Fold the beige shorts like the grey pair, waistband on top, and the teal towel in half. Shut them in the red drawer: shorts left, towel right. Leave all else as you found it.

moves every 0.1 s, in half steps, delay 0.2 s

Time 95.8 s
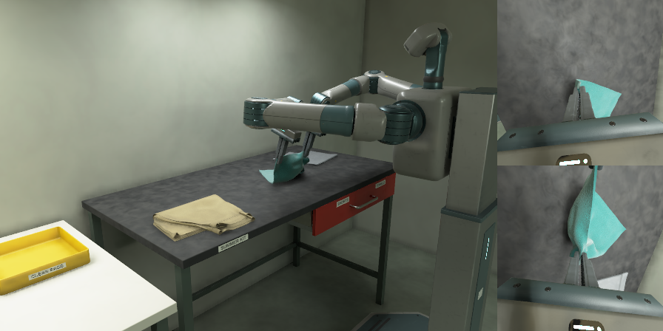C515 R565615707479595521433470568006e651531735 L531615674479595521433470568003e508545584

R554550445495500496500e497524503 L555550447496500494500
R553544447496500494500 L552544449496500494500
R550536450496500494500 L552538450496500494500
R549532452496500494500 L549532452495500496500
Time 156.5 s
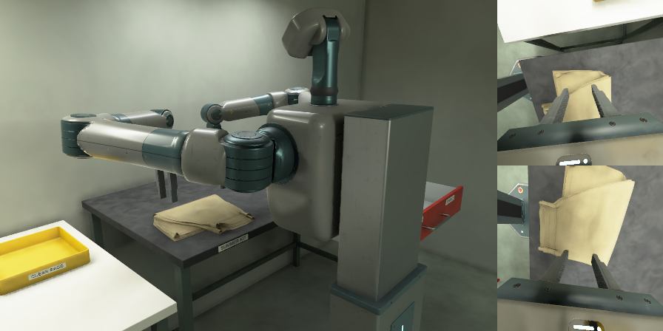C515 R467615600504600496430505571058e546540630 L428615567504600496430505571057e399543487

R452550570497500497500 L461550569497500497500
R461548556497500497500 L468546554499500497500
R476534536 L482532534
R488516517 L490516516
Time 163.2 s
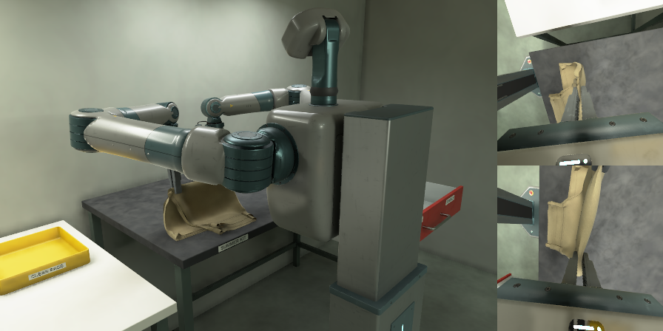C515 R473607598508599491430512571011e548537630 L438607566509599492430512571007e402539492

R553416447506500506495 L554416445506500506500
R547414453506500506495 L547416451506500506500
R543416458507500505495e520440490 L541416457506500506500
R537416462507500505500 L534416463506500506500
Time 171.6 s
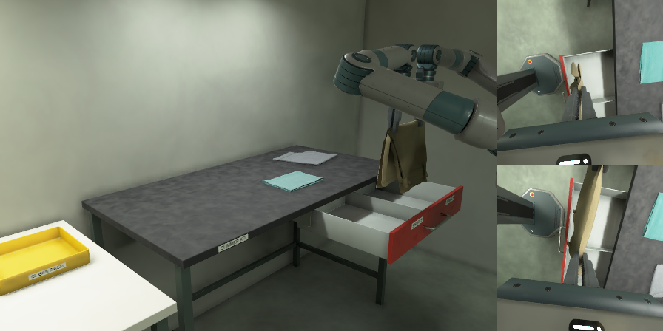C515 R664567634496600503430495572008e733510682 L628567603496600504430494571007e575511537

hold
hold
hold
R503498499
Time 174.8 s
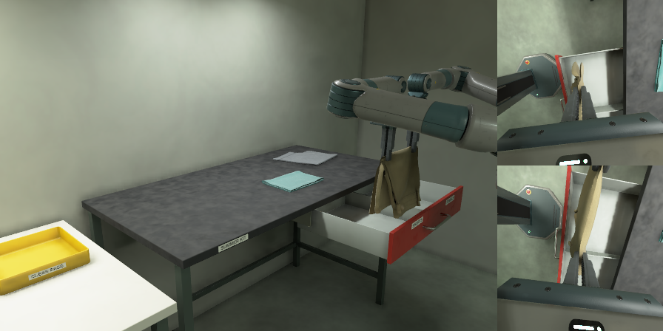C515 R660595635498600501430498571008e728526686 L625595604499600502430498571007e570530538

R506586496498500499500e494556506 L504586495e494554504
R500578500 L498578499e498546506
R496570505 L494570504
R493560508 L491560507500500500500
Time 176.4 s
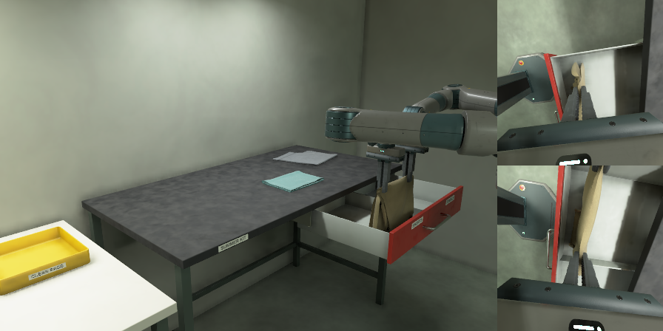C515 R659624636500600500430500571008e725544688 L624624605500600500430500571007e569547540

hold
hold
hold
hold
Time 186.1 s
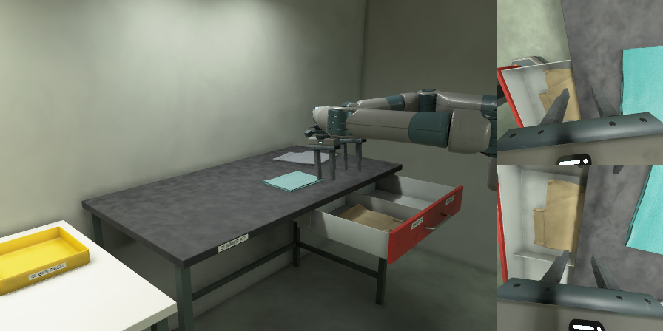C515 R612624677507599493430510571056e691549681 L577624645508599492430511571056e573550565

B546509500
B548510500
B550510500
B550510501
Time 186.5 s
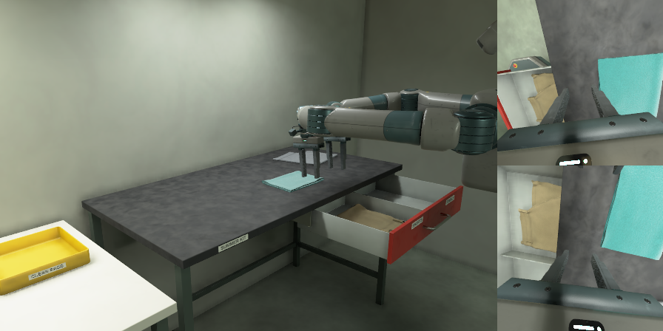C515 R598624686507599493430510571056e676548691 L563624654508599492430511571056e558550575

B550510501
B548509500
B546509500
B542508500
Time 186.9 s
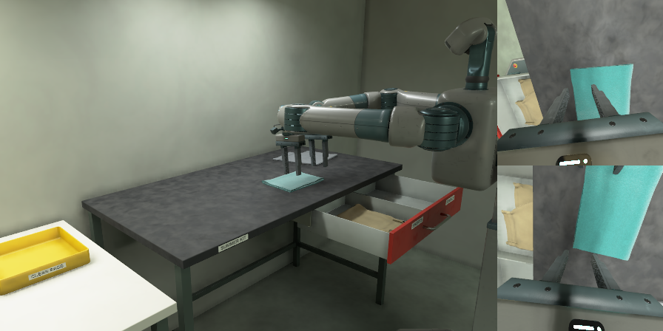C515 R578624699507599492430511570056e659548703 L543624667508599492430511571056e540550587

B538507500
B533506500
B527506501
B520504501
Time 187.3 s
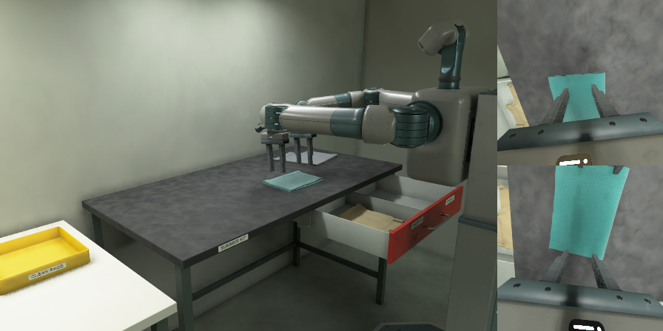C515 R563624710508599492430511571056e644548714 L528624678508599492430511571056e525550597

B513502500
hold
hold
hold
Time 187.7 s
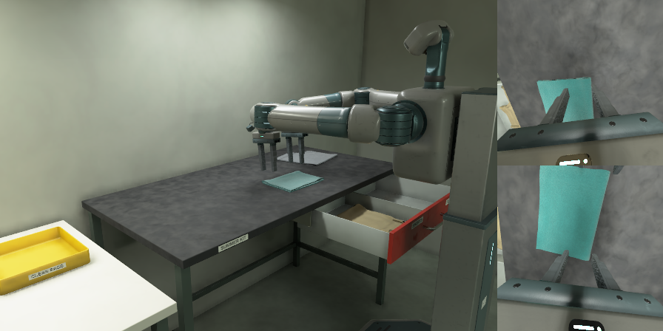C515 R555624715508599492430511570056e636548719 L520624683508599492430511571056e517550602

hold
hold
hold
hold
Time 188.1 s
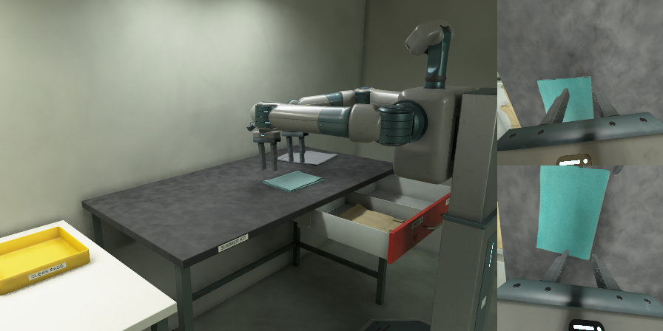C515 R556624715507599493430510570056e636548719 L521624683508599492430511571056e517550603

hold
R499504502 L499504502
R495514509 L495514509
R491526514 L491526514
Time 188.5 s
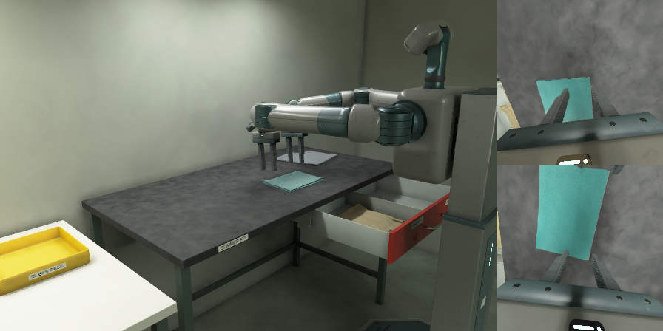C515 R555624715507599492430511570056e636548719 L520624683508599492430511571056e517550603

R488534517 L488534517
R488538515500502500500 L488538515
R492540512 L490540511
R495540509 L493540508
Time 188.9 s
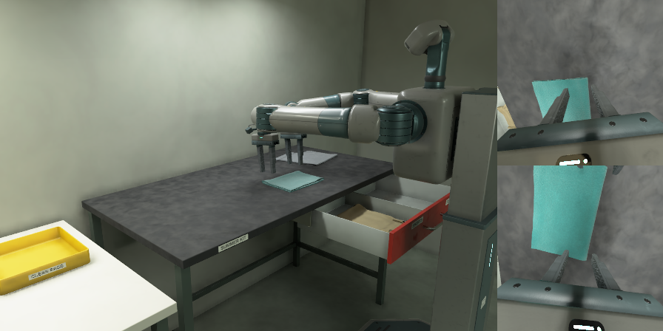C515 R554628717507599492430511570056e634551718 L519628685508599492430512571056e519552605

R496540505 L496540505
R497538501 L499536502
R500532500 L500532500
R501518498 L501520498
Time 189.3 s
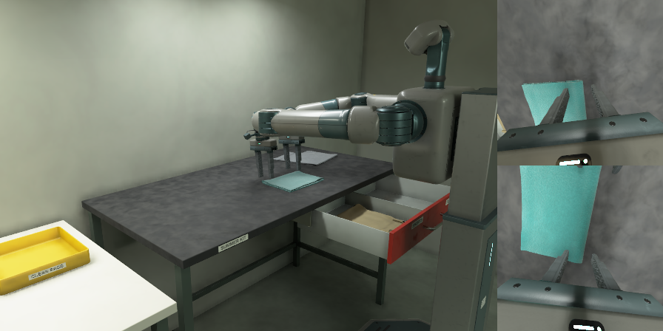C515 R552635719508599492431511571056e632555716 L517635687508599492430511571056e521557608

R501508498
hold
hold
hold
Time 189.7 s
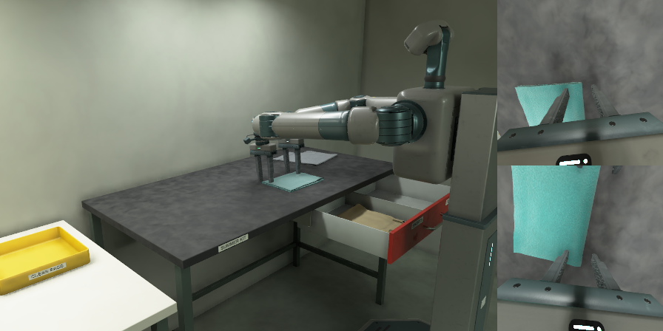C515 R552639719508599492430511571056e631557716 L517639687508599492430511571056e522559608

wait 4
R503500497500500500494 L505500498500500500495
R506500496500500500489 L506502494500500500489
R507500492498500499500 L509502493
R509500493498500499495 L507500492498500499495
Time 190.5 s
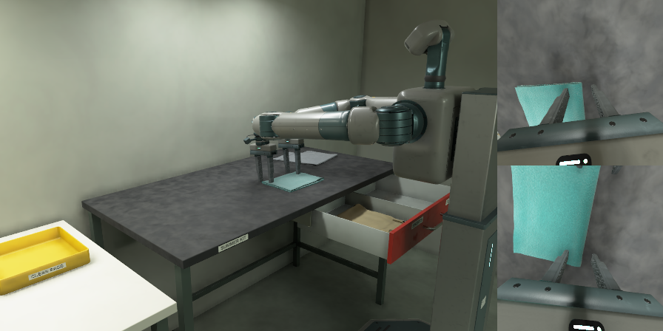C515 R552639719508599492430511571055e631557715 L517639687508599492430511571051e522559608

R507500492497500497500 L507500492
R507500492497500497494 L507500492497500497495
R507500492497500497500 L507500492497500497500
R507500492497500497495 L507500492497500497494
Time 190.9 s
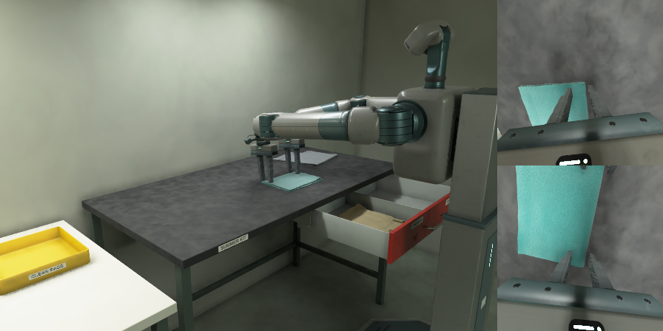C515 R553639719508599491431512571040e631558716 L518639686508599491430512571040e522559608

R509500493497500497500 L507500492495500496500
R509500493495500496494 L507500492495500496495
R509500493494500494500 L507500492494500494500
R506500494494500494495 L507500492494500494495
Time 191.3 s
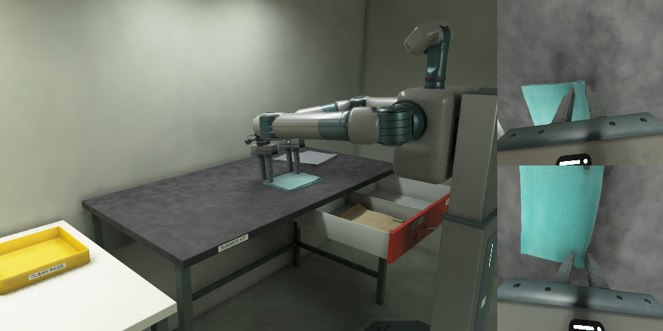C515 R554639718510599489431515571030e631558715 L519639686510599489430515570029e522560608

R507500492492500493500 L507500492493500491500
R507500492492500493494 L507500492493500491494
R507498492494500494500 L509500493494500494500
R509498493498500495493 L510498491497500497492
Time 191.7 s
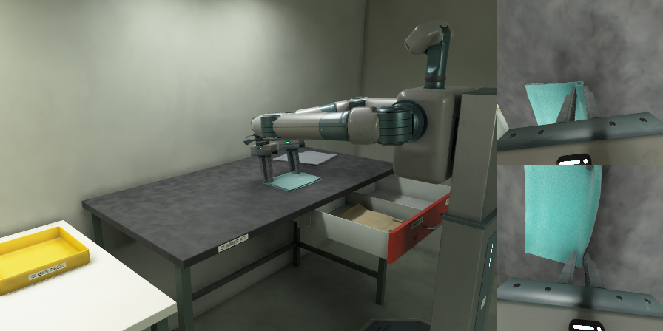C515 R555639717514598486431520570019e629559714 L520639685514598486431520570019e523561610

R509496493499500497493 L508498490498500499492
R509496493 L506496489500500500494
L505496493500500500494
L504496495500500500495
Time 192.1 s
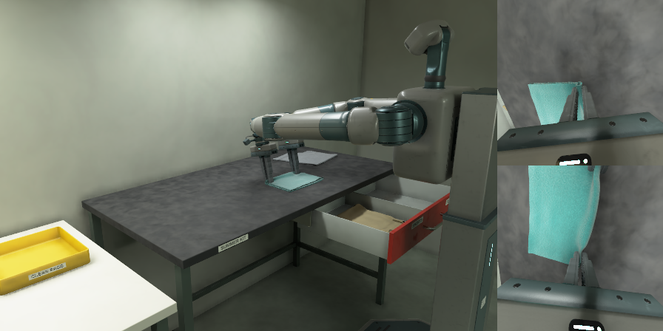C515 R555639716517597483432524569007e628559713 L521639684517597483432524569011e524561611

hold
hold
hold
R506480494503500503500 L506482494503500503500e494484494
R513462488508500507500 L513464488506500506500
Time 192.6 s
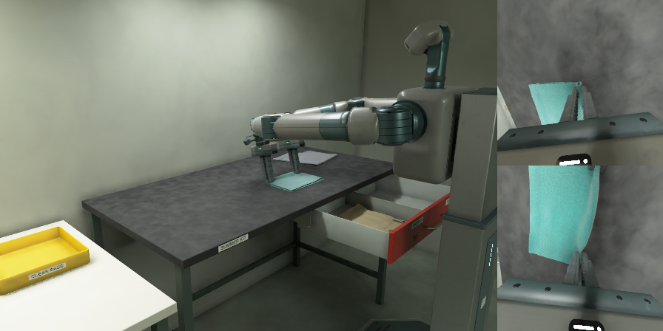C515 R556639715517597482432524569007e628559713 L522639683517597483432524569010e524561611

R519442481511500510500 L520442480509500510500
R527432473511500510500 L528432470511500510500
R536426464511500510500 L537424462511500510500
R543422456509500510500 L544424454511500510500
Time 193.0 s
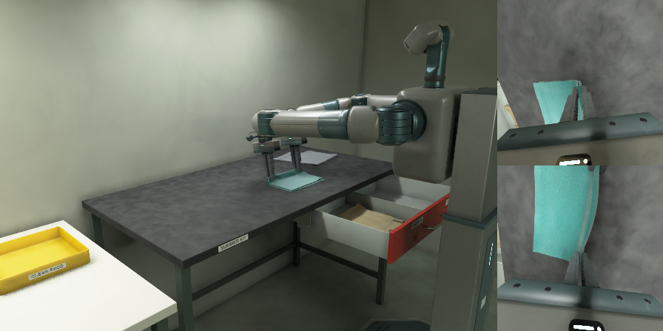C515 R558633714513598487431518570007e633555717 L523633681513598486431519570010e520557607

R550420450509500510500 L550420450509500510500e468446442
R556418446509500510500 L554416445509500510500
R557416442509500510500 L557414442510500508500
R559416442509500510500 L559416442510500508500
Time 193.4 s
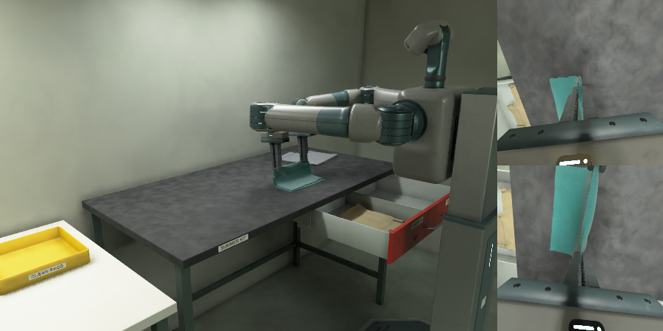C515 R564620707507600493430510571007e643547723 L530621674506600493430509571010e513549596

R559420442507500509500 L557420442508500507500
R556426444506500506500e537452509 L556426444506500506500
R553434447e528452504 L554434445
R550442450 L550440450
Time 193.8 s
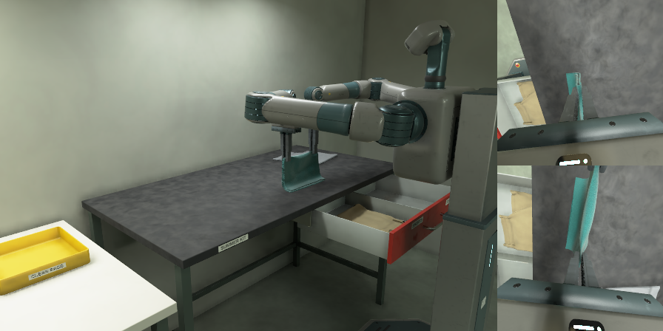C515 R574607697501600499430501571007e652538727 L540607665501600499430501571010e509540586

R546450455 L544450454
R539460461 L537460462
R527474473 L527474473
hold
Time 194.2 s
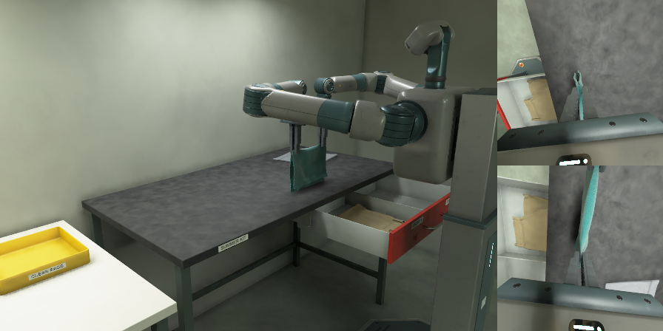C515 R582598689499600500430499571006e657530727 L547598657500600501430500571010e508533582

hold
hold
hold
hold
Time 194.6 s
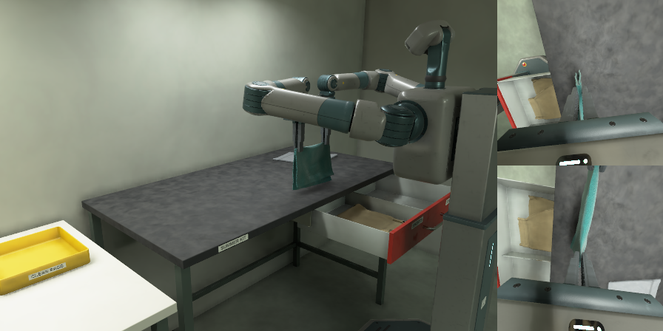C515 R584596687500600500430500571006e659528727 L550596654500600500430500571010e508531580

hold
hold
hold
hold
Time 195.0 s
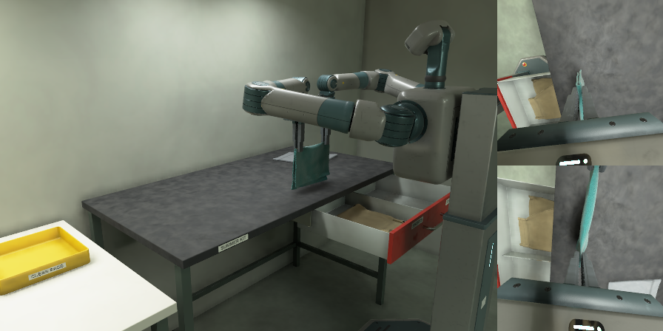C515 R584596687500600500430500571006e659529727 L550596654500600500430500571010e508531580

hold
hold
hold
hold
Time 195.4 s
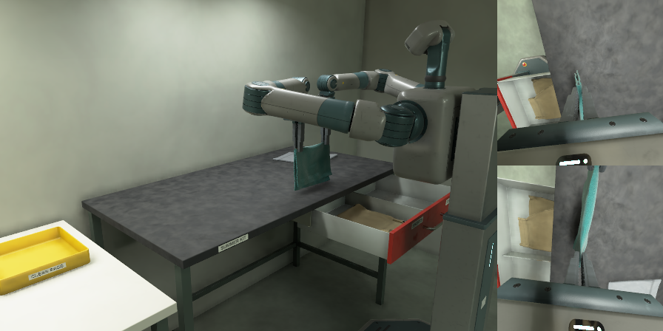C515 R584596687500600500430500571006e659529727 L550596654500600500430500571010e508531580

hold
hold
hold
hold
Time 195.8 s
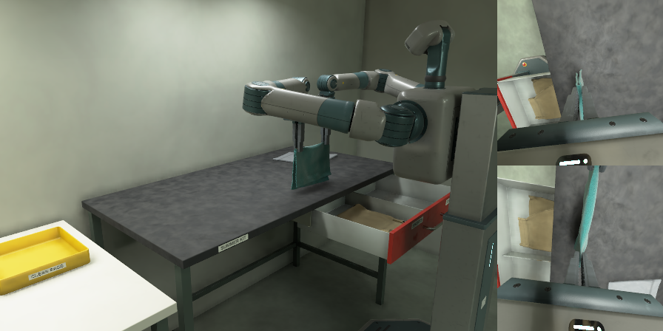C515 R584596687500600500430500571006e659529727 L550596654500600500430500571010e508532580

hold
hold
hold
hold
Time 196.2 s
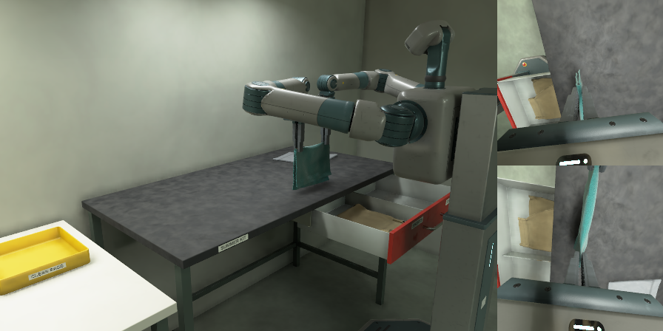C515 R584596687500600500430500571006e659529727 L550596654500600500430500571010e508532580

hold
hold
hold
hold
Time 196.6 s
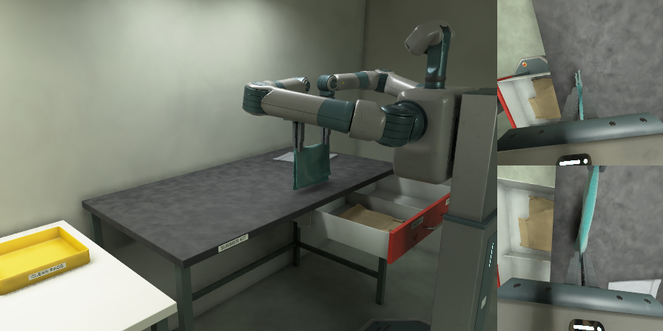C515 R584596687500600500430500571006e659529727 L550596654500600500430500571010e508532580

hold
hold
hold
hold
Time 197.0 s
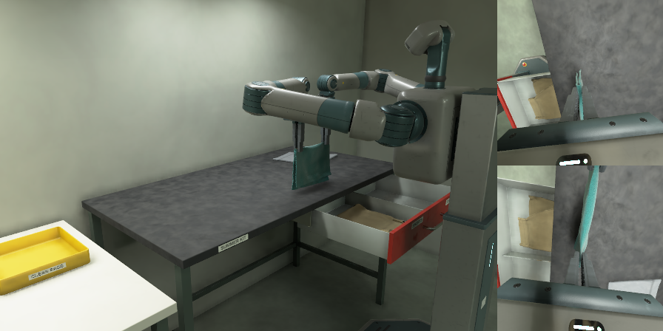C515 R584596687500600500430500571006e659529727 L550596654500600500430500571010e508532580

hold
hold
hold
hold
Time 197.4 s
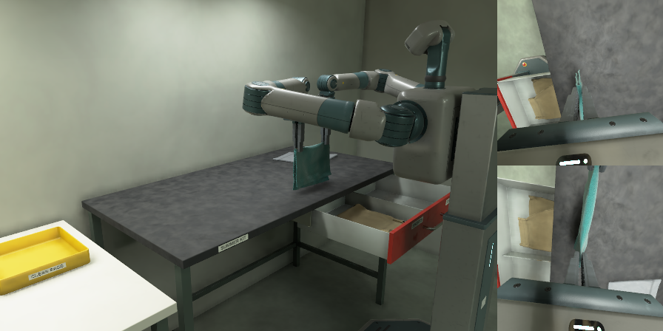C515 R584596687500600500430500571006e659529727 L550596654500600500430500571010e508532580

hold
hold
hold
hold
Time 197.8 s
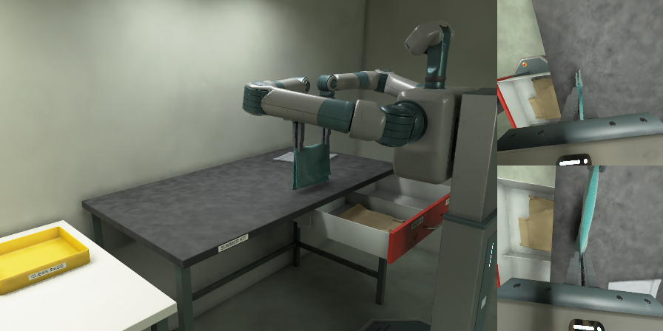C515 R584596687500600500430500571006e659529727 L550596654500600500430500571010e508532580

hold
B499499500
B496495500
B490489500
B484482500
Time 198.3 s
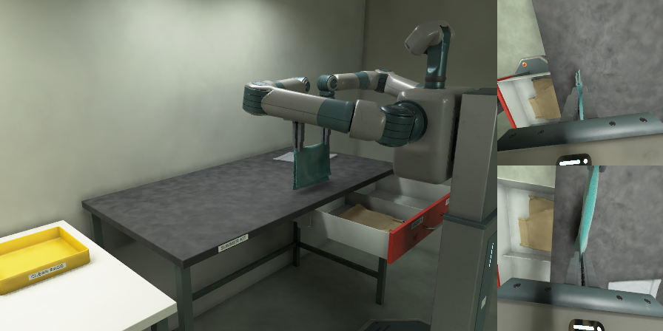C515 R584596687500600500430500571006e659529727 L550596654500600500430500571010e508532581

B479476500
B475471500
B470466500
R502498501 B465461501
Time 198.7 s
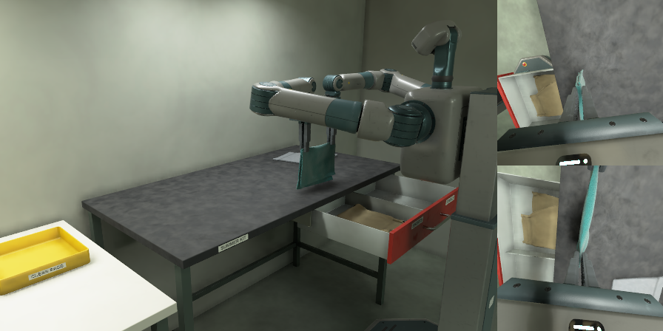C515 R593596687500600500430500571006e668528728 L558596655501600500430500571010e517531581

B462456501
L504496499 B459453500
B456450500
B454447500
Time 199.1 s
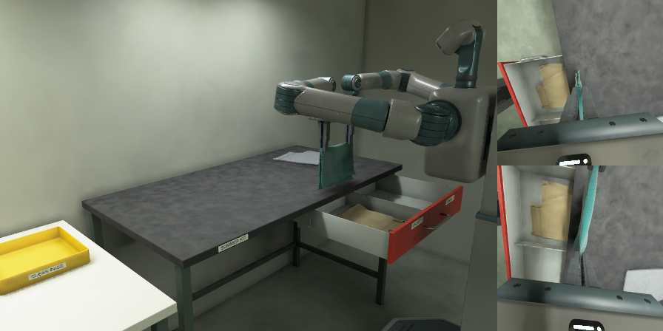C515 R614596688500600500430500571006e689528729 L579596656500600500430500571010e538531582

B452445500
B452445500
B452445500
B452446500
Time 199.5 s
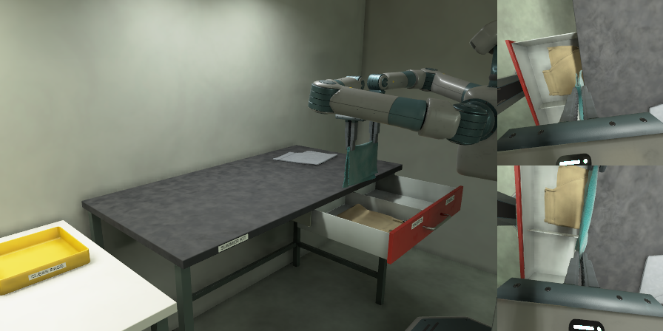C515 R639595690500600500430500571006e718528731 L605596658500600500430500571010e567531584

B453447501
B455449501
B457451500
B460455500
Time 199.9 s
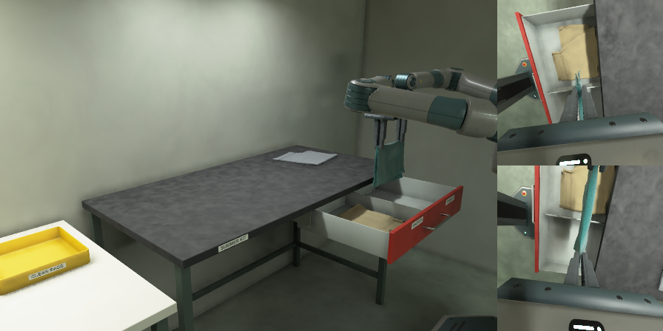C515 R674596692500600500430500571006e748529733 L640596660500600500430500571010e598531585

B464459500
B468463500
B472468500
B477474500
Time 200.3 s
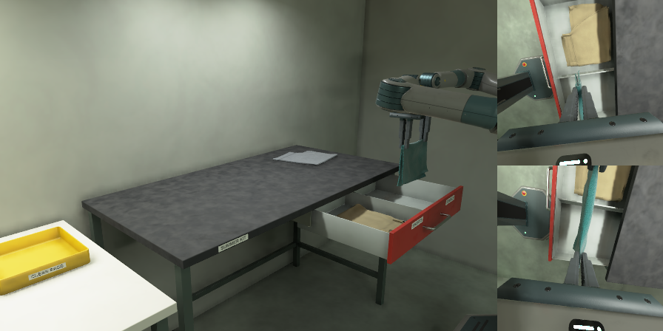C515 R700595694500600500430500571006e774529734 L666595661500600500430500571010e624532587

B483480500
B488486500
B493492500
hold
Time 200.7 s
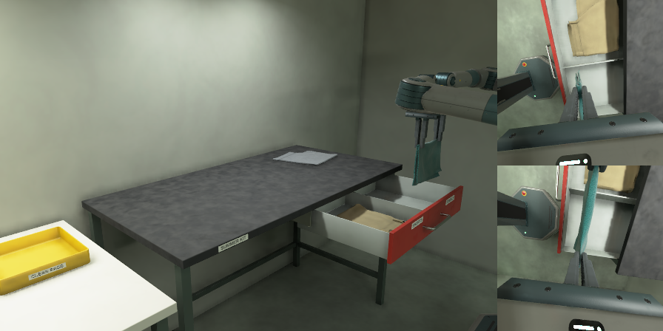C515 R715595695500600500430500571006e789529735 L681595662500600500430500571010e639532588

hold
hold
hold
hold
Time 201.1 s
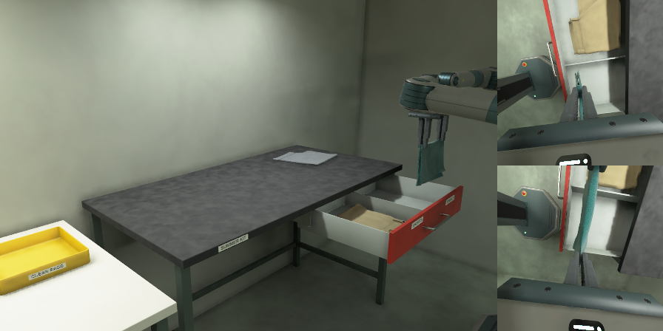C515 R717596695500600500430500571006e792529735 L683596662500600500430500571010e642532588

hold
hold
hold
hold
